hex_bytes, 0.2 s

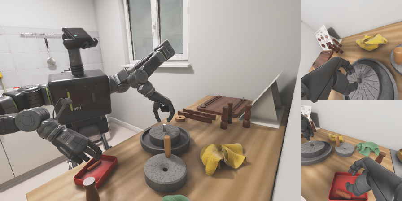R -228 328 476, 28 87 41, 83 0 -55, 28, tips 15 26 124, 24 68 126, 6 68 126, -10 40 66, -21 40 59. L 42 292 660, 0 100 1, -100 0 -5, 28, tips 15 -25 124, 23 -68 125, 7 -68 125, -10 -40 66, -22 -39 59. Base. Camera 416, -2 29 96, 100 7 0

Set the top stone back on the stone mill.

85980276880E72B7EAB5C8008008008008008008008008008008008008077F980C7FF7FB7CA7F18107FFB59800800800800800800800800800800800800800800800800800800
